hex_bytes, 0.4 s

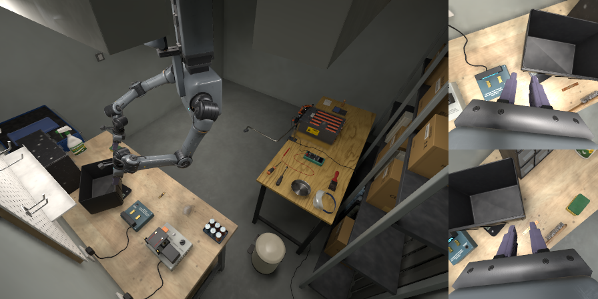R -726 999 978, -43 89 -17, -36 0 93, 28. L -622 1000 703, -43 89 -16, -36 0 93, 28. Base. Camera 1380, 1 72 69, 100 -1 0

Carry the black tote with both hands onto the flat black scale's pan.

74380A746800800800B2D7457F473F800800800B2E800800800
